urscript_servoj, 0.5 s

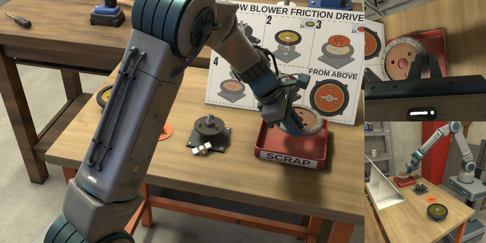R joints 18 27 12 107 -58 38 -60, 601 -187 86, 29 -49 -82, -96 -17 -23, 14. Torso joints 458. Camera -225 -336 718, 69 39 -60, 48 -88 -2
servoj([0.3193, 0.4665, 0.2026, 1.8675, -1.0157, 0.6613, -1.0522])
rq_move(221)
set_torso([0.458])

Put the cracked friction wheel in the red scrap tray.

servoj([0.2857, 0.4994, 0.1727, 1.8899, -1.0767, 0.6256, -0.9649])
rq_move(255)
